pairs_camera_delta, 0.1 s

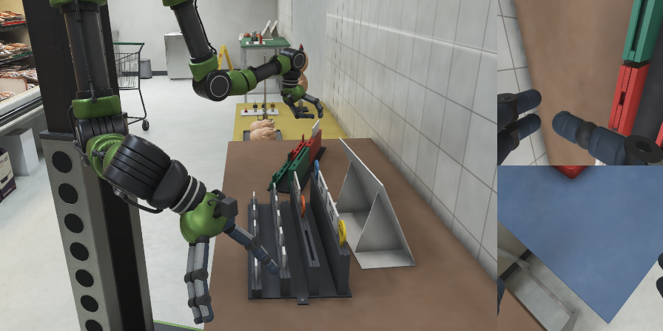R -14 183 650, 43 90 -8, -69 28 -67, 126, tips 0 -75 146, 12 74 147, -12 74 147. L 233 -174 1634, 57 81 14, -76 46 46, 12, tips 0 -12 133, 12 -41 147, -12 -41 147. Base. Camera 622, -2 -93 -37

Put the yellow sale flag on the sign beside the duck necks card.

R: position x=+0 y=+0 z=+0 rotation rx=+0.0 ry=+0.0 rz=+0.0 | L: position x=-10 y=+22 z=-71 rotation rx=-1.1 ry=-0.7 rz=-1.0 grip=-1 thumb thumb_x=+0 thumb_y=+0 thumb_z=+0 index index_x=+0 index_y=+0 index_z=+0 middle middle_x=+0 middle_y=+0 middle_z=+0 | base forward=+0 left=+0 turn_left=+0.0
